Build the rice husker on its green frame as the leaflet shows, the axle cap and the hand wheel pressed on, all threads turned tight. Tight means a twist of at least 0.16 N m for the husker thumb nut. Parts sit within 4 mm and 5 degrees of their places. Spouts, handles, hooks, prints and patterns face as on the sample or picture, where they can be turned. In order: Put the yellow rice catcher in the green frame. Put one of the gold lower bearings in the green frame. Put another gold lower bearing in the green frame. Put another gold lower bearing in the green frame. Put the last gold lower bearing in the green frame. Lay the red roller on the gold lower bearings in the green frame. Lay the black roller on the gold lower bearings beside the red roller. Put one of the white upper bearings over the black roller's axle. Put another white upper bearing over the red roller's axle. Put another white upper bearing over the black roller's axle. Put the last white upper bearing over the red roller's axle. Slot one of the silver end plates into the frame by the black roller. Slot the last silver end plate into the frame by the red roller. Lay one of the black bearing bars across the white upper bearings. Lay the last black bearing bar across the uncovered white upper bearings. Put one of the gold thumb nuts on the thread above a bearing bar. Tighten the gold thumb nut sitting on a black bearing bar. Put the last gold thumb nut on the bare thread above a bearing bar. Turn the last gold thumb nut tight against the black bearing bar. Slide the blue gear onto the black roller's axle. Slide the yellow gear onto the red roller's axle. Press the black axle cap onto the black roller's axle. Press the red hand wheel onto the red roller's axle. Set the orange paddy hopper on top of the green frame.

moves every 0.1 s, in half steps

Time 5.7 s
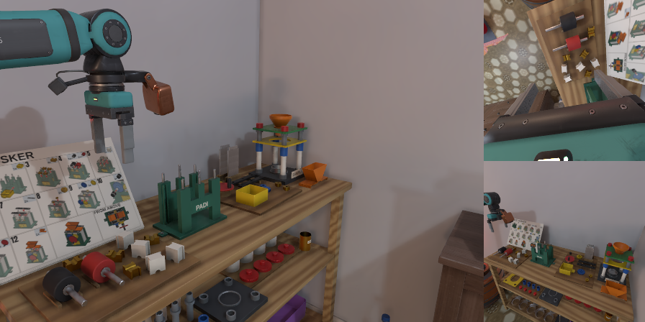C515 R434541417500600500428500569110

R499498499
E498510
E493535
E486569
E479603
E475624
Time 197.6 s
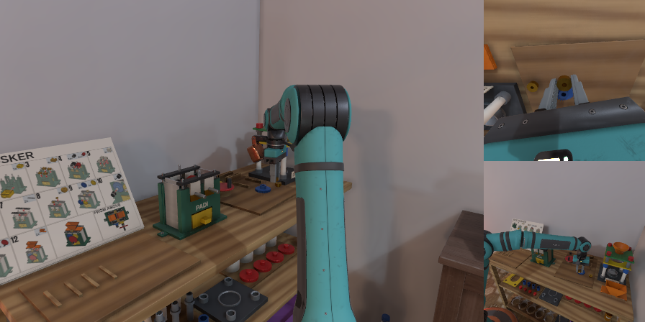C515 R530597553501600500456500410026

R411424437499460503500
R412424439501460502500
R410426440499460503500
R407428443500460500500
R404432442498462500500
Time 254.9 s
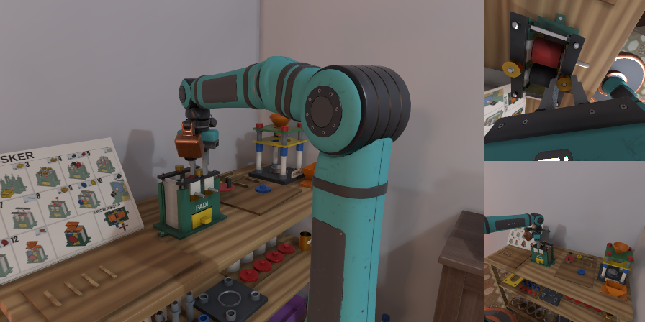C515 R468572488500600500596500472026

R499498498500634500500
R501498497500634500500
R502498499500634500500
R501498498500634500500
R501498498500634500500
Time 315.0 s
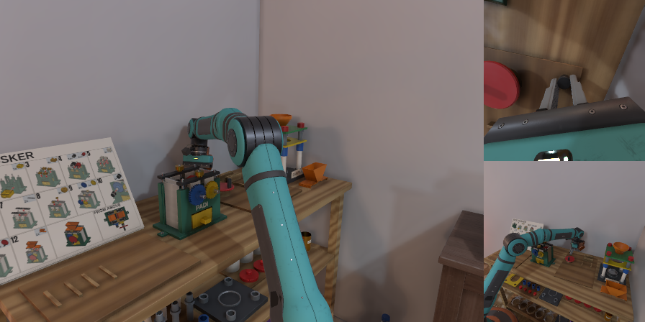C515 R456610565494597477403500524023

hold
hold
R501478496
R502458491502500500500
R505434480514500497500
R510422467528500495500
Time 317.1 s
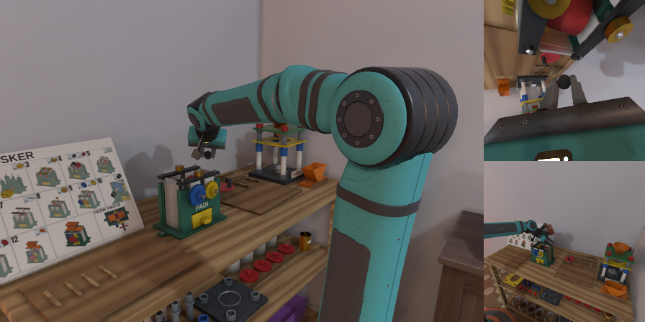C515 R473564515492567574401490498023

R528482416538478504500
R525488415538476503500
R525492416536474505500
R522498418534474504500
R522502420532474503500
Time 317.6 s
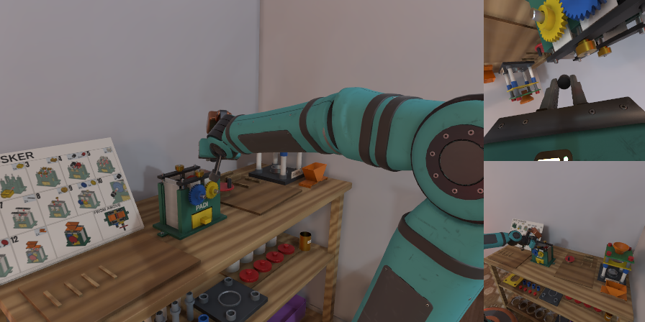C515 R479562497475543587403490477023

R519510422530472503500
R518514424526472503500
R513516439520476502500
R509512459515482501500
R504510474510488502500
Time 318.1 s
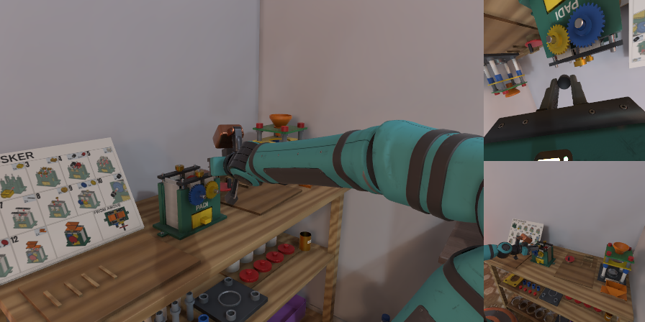C515 R482565484459527587409495458023

R503512477506488501500
R503512475506488501500
R502516472507486499500
R503526463510478498500
R502542454510470498500
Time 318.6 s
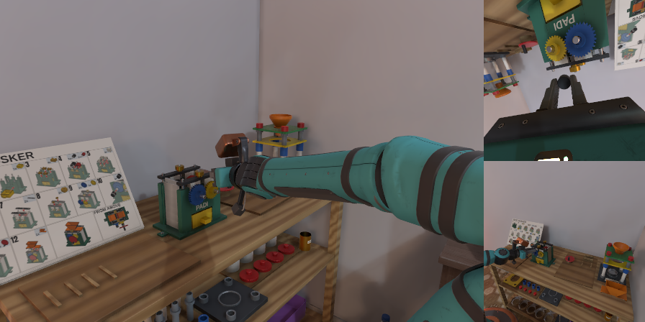C515 R482570477449522583415498448023

R498554452508462498500
R491560459503460495500
R482562474496462495500
R479558488494468495500
R475540504494476497500
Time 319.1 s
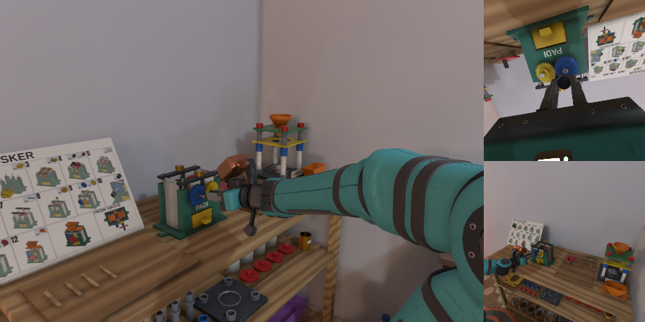C515 R479582470429523566432501427023

R476524512496486499500
hold
R494502505
R500498500
hold
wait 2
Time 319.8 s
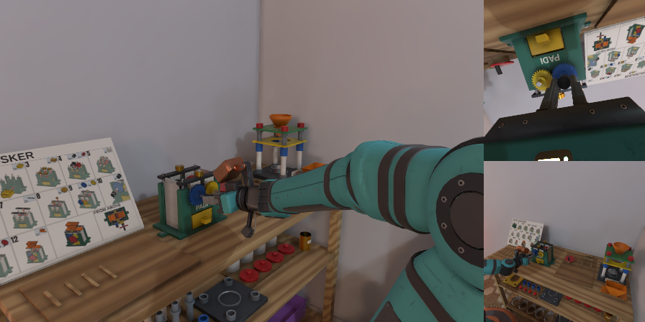C515 R476585472426524563435500424023

hold
R503498500
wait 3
R498500504
R494502508
R491502511
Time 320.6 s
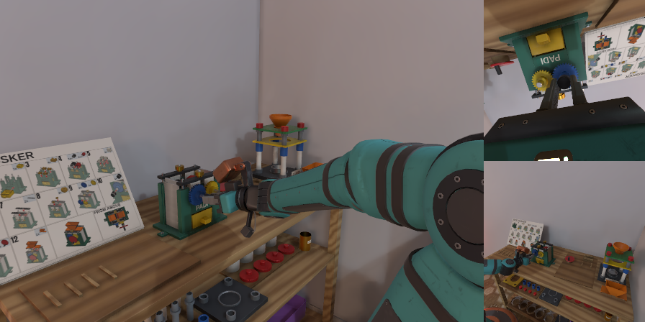C515 R476585473426524563435500424023

R491500508
R492498506
R494498505
hold
hold
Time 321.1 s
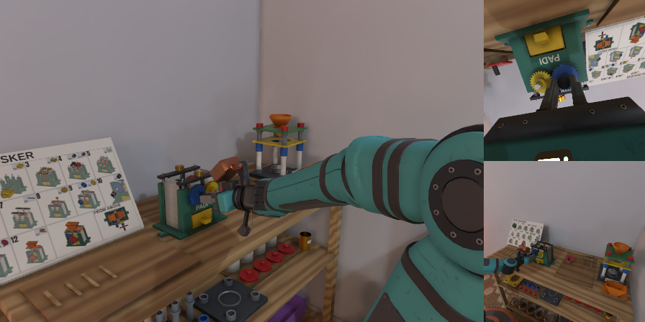C515 R474585474426524563435500424023

R500498500
hold
hold
R494498505
R488498510
R483500514
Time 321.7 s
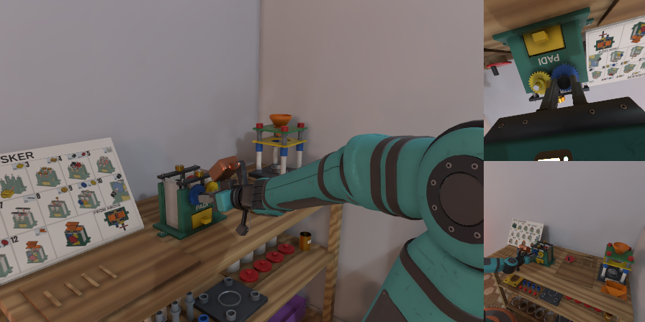C515 R473585476426524563435500424023

R485498513
R486498515
R483500517
R483500517
hold
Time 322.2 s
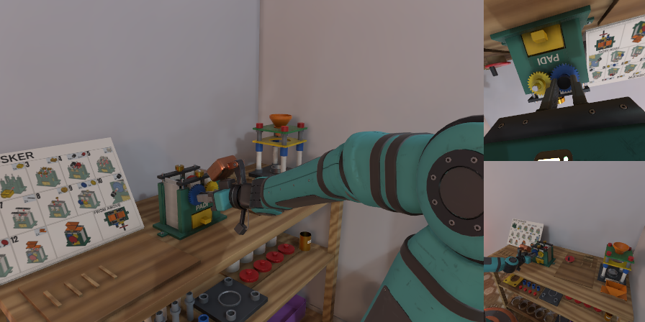C515 R472585476426525563435500424023

hold
hold
R495500507
R502500499
R506500495
R509500492
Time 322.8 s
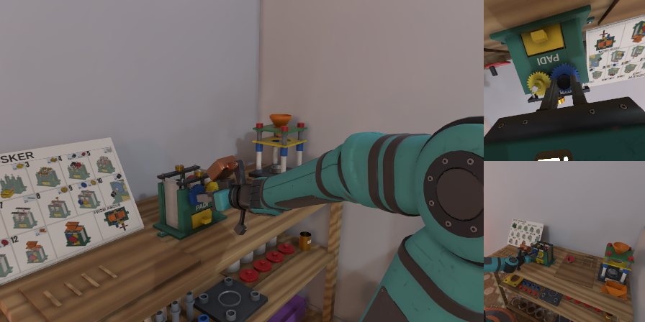C515 R472585476426524563435500424023

hold
hold
hold
R501498502
R500498503
hold
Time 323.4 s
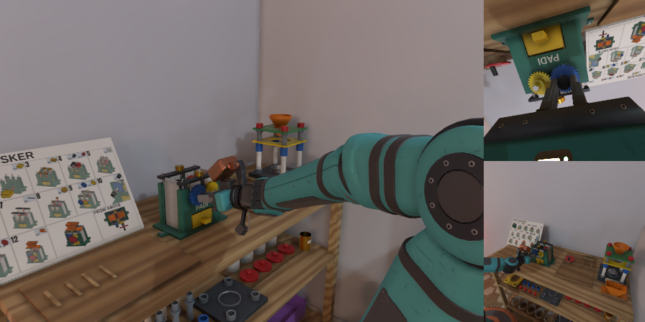C515 R472585476426524563435500424023

R498500501
hold
hold
hold
R500500500500500500510
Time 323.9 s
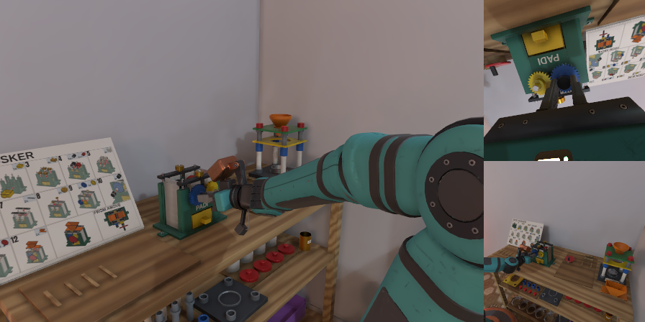C515 R472585476426524563435500424023

R500500500500500500509
hold
hold
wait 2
R517492486
R532486476
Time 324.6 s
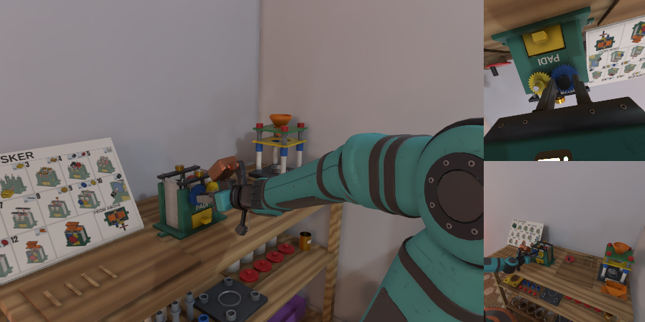C515 R473585475426524563435500424032

R539476469504504499500
R533468477507510496500
R523456493513522494500
R515442508515532490540
R511434520512538486540
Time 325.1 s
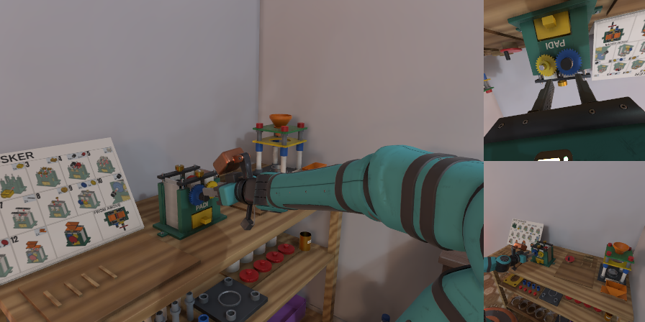C515 R479576473437522574425508434053

R511432527508540486540
R512444526505534488540
R509466519500524490524
R505482511496514492500
R504486509494510494500
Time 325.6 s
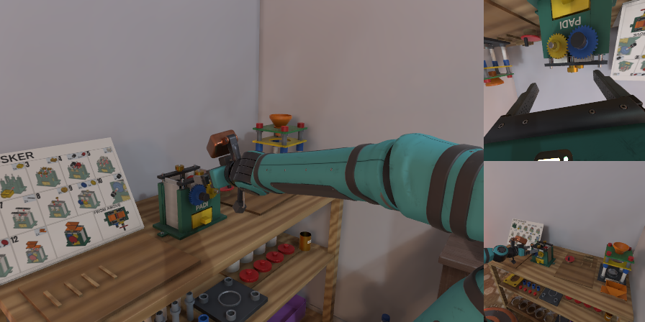C515 R481567477455526586415516450106

R506484510496510495500
R507482511496510495500
R507482513496510495500
R509478521491516491500
R514470534482524486500
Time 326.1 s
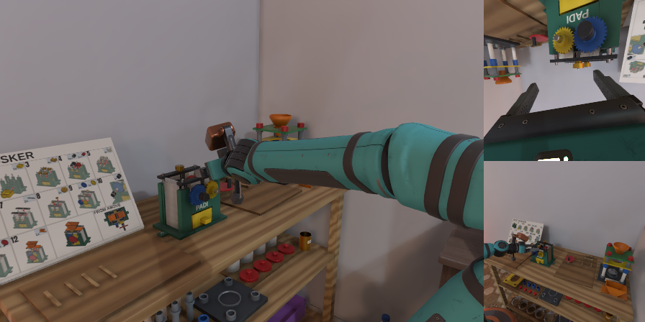C515 R482563481465532588411518458106

R517466546476528481500
R517470554469530482500
R518478557467528480500
R516484559464526482500
R517492563461522483500
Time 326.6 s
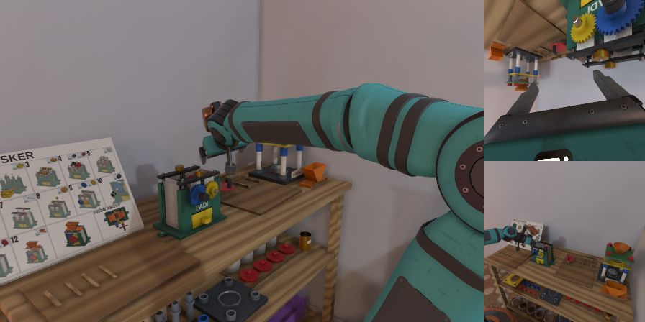C515 R486558493489557582407523472106

R515498567460520486500
R514504573458518486500
R514510577458518486500
R510518579457516489500
R508526581457512491500
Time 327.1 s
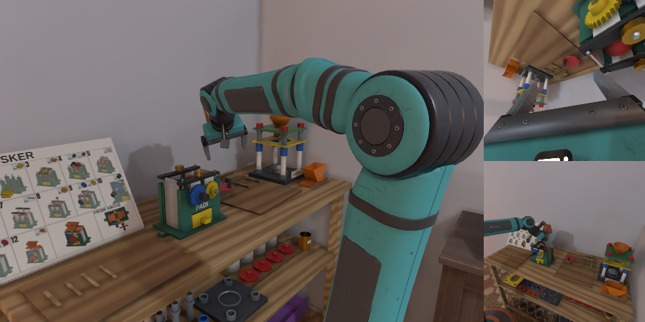C515 R488561510506580560406524477106

R506532584454510493500
R503538589454508495500
R499546593453506497500
R495552594453502498500
R492558595452500500500
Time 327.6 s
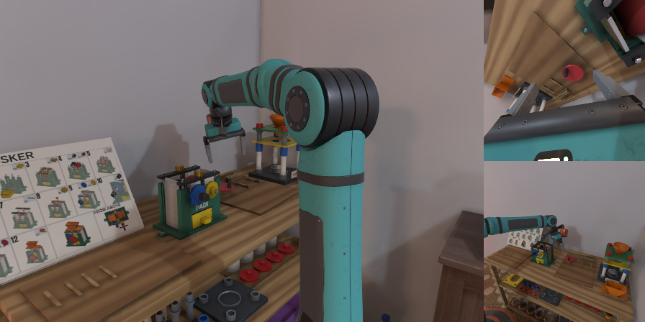C515 R488571530510596527405518473106

R486562596453498504500
R483566595455496506500
R480568592456494507500
R481560578462494507500
R484548560470494507500
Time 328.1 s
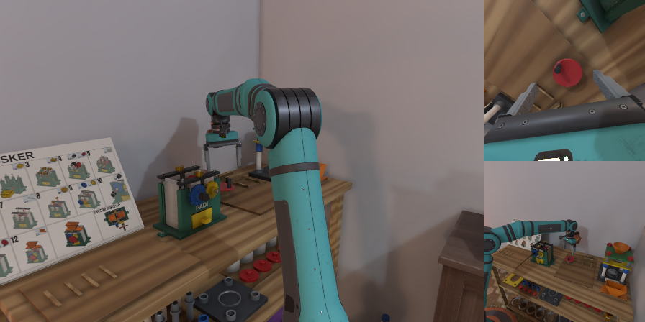C515 R484586551506600494406503466106

R490528535483496505500
hold
hold
hold
hold
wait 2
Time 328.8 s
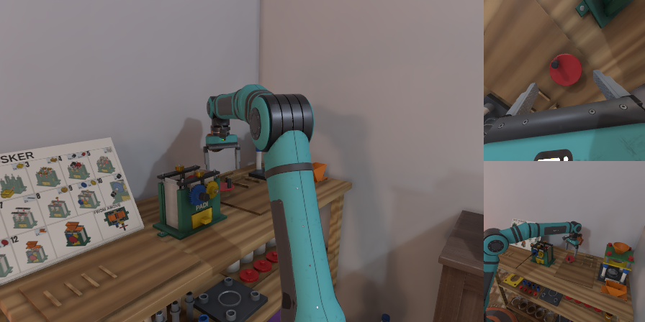C515 R483588554504599489406500465106

hold
R499496497
hold
hold
R500496496
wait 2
R500510496
R500526496500498500500
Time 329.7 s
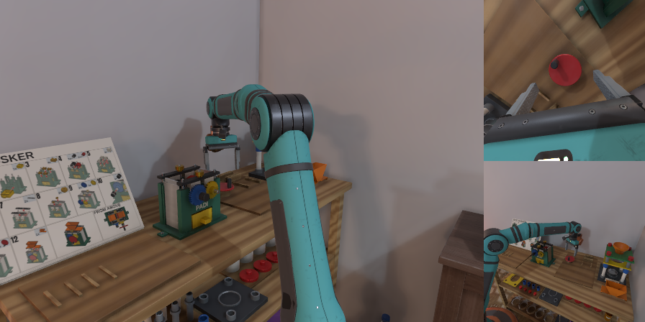C515 R483589554504599489406500465106

R500538494500496500500
R500542496
R500540496500498500500
R499540497
R499540497
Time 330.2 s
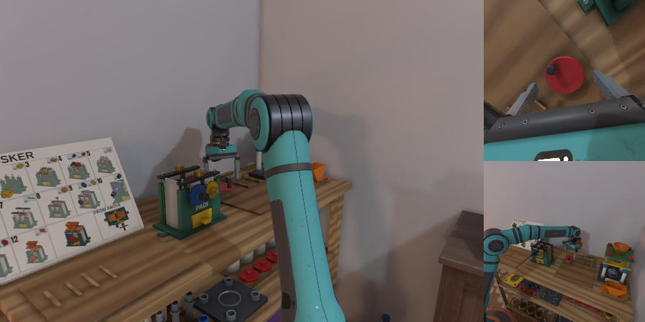C515 R483599553505599489407500463106

R499540497
R501538496
R501532498
R501518498
hold
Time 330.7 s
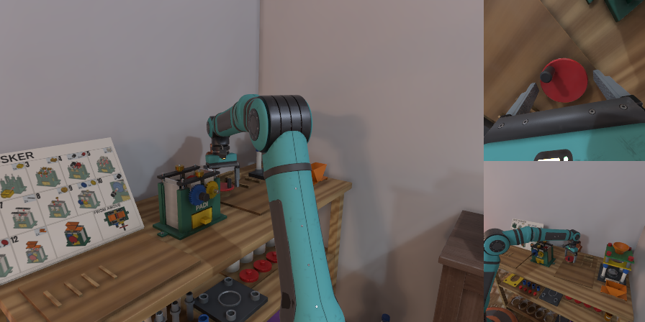C515 R483607553505599489407500463106

hold
R500496496500500500460
R499498497500500500460
R501498498500500500460
R501498498500500500460
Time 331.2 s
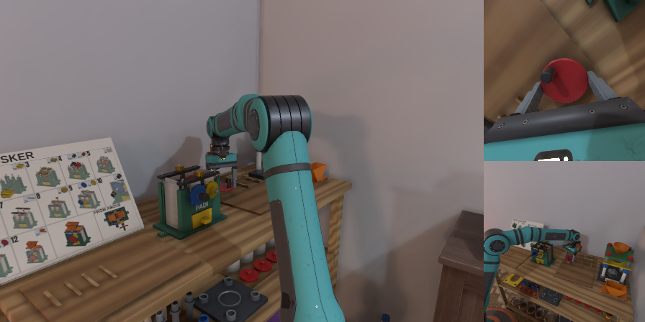C515 R483606553505599489407500463084

R501498498500500500490
R501498498500500500490
R501498498500500500490
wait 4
R499480497
R500460496
R500442494504502500500
R504436491512502498500
